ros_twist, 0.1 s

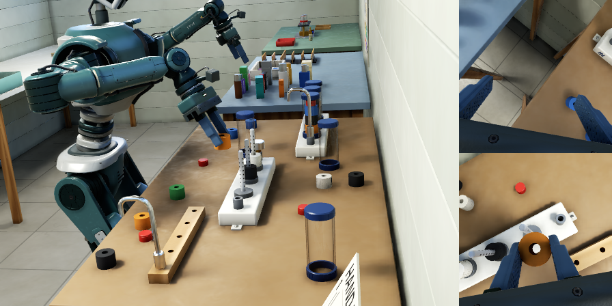R 446 -381 185, 50 -12 -86, -26 -97 -1, 36. L 345 504 234, 37 18 -91, 44 -90 0, 110. Base. Camera 753 -1750 588, -20 93 -30, 98 18 -8

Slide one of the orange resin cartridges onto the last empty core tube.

right_twist: {linear: {x: 0.105, y: 0.019, z: 0.003}, angular: {x: 0.00, y: 0.00, z: 0.00}}
right_gripper: {position: 0.030}
left_twist: {linear: {x: 0.000, y: 0.000, z: 0.000}, angular: {x: 0.00, y: 0.00, z: 0.00}}
left_gripper: {position: 0.110}
cmd_vel: {linear: {x: 0.000, y: 0.000}, angular: {z: 0.00}}
